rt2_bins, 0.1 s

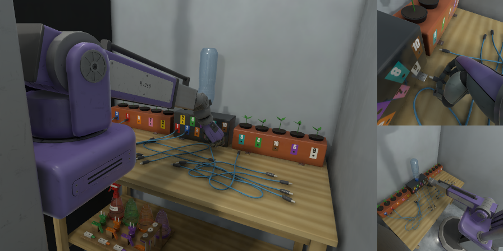R 731 -116 31, 42 31 -85, -4 -93 -36, 0, tips 18 37 104, 19 58 104, 7 32 69, -8 29 63, -17 31 55. Base. Camera -306 -406 444, 89 35 -30, 38 -92 5

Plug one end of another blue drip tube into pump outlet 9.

0 134 127 128 128 125 128 255 128 128 128 128 128 128 128 128 128 128 128 128 128 128 128 128 128 128
